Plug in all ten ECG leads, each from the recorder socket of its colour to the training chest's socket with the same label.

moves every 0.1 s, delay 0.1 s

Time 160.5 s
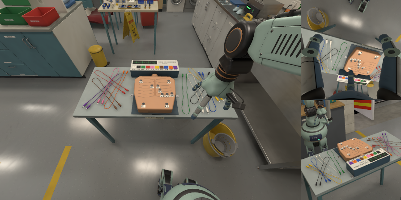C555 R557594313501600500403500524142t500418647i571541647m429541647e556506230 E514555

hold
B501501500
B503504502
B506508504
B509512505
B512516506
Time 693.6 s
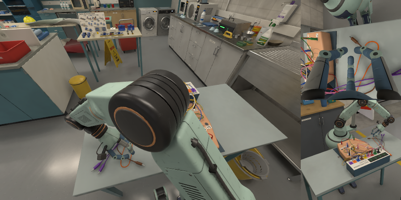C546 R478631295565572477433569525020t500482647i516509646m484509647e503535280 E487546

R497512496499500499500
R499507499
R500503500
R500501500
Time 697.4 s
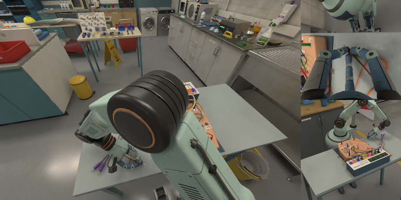C546 R487640290567571478433571522010t500482647i511500645m490499644e502535279 E487546

Rm515501494
hold
hold
hold
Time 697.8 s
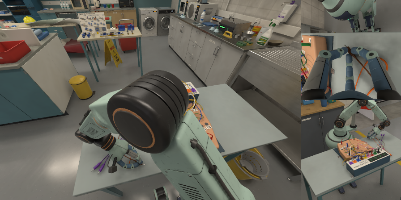C546 R487640290567571478433571522010t500482647i511502646m490500645e502535279 E487546

R500493500500499501500
R501485501501499502500
R504478501502497505500
R507473503503495509500
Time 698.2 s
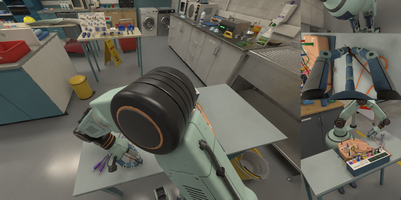C546 R488636290566572480431569522010t500482647i511502646m490500645e504533278 E487546

R512468505503493513500
R516467508504492515500
R521468510504492516500
R525471512503492516500
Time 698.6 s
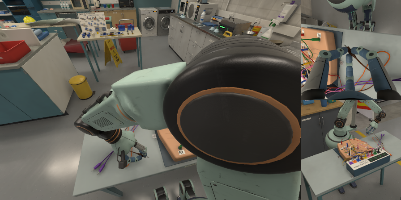C546 R493623293551585490416552517010t500482647i511502646m490500645e521520271 E487546

R527475514502492516500
R529478516502491516500
R531481517502491516500
R532484517501492516500
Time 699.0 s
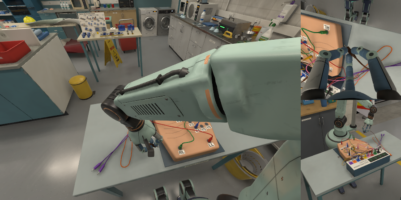C546 R504613300529596498405529506010t500482647i511502646m490500645e545511259 E487546

R532486517500492516500
R532488517500492515500
R529491516501493514500
R527493516500493513500
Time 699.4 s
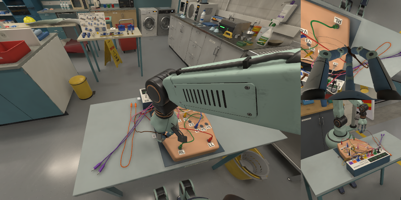C546 R518607307506600500400506495010t500482647i511502646m490500645e559508244 E487546

R526495515499493512500
R525496515499494511500
R526496515500494511500
R528497515499493512500
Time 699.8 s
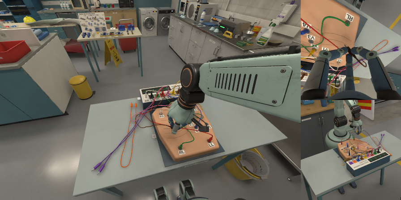C546 R529605313487599499402487486010t500482647i511502646m490500645e556508237 E487546

R530498516498492513500
R531499518497492514500
R533500520497492515500
R535501520497492515500
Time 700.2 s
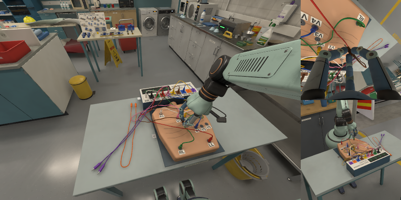C546 R541604320467594492409466476010t500482647i511502646m490500645e549508245 E487546

R536502520496492516500
R536504520495491516500
R535507521495491515500
R534508520494492515500
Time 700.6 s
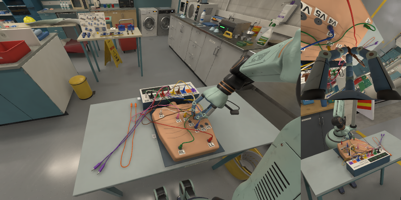C546 R556605329447583481424444469010t500482647i511502646m490500645e555513268 E487546

R530509517494493513500
R525511514495494511500
R518511510497495508500
R512510507498497505500
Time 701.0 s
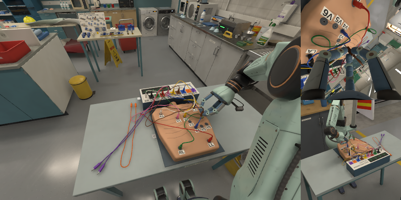C546 R568608336435569468439428467010t500482647i511502646m490500645e568523288 E487546

R506508504499499502500
R503506502
hold
hold
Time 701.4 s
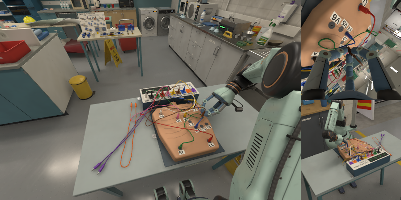C546 R571611337434567466442426467010t500482647i511502646m490500645e573528293 E487546

hold
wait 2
R497506499
R493512499501500500500
R489515500
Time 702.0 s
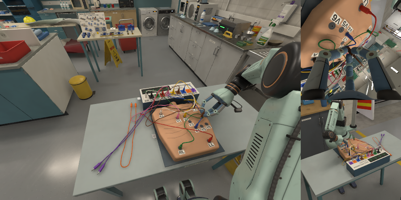C546 R570613337434567467442426467010t500482647i511502646m490500645e572528294 E487546

R485515500501500500500
R484512500501500500500
R486508501
R490504501
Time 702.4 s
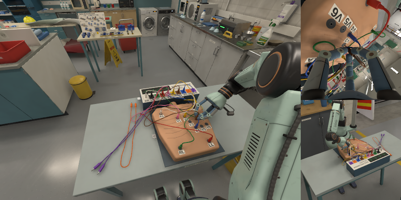C546 R564619337434567467442426466010t500482647i511502646m490500645e571528294 E487546

R493501501
R496499500
hold
R500500500
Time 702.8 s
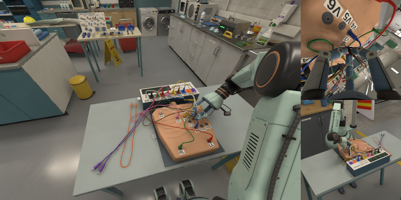C546 R561619337434568467442426465010t500482647i511502646m490500645e569528295 E487546

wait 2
R499501500500500499500
R498503500500500498500
R498504501
R498503501500501499500
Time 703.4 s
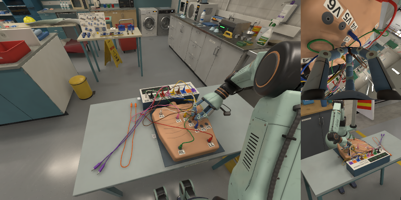C546 R561620337435568468441427466010t500482647i511502646m490500645e569528294 E487546

R497503500
R496503500
R497503501
R497502501
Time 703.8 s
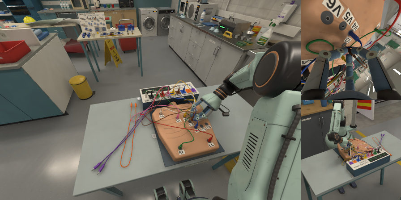C546 R560621338435569468440428466010t500483646i511502646m490500645e569528295 E487546

R497502500
R497503500
R498503500
R500503500
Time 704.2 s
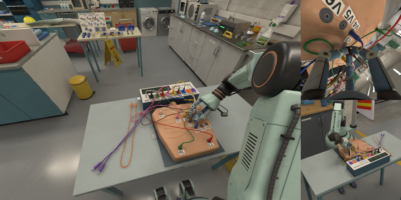C546 R559622338435569468440428466010t500483646i511502646m490500645e568528295 E487546

R501504500
R501505500
R500506500
R500506500
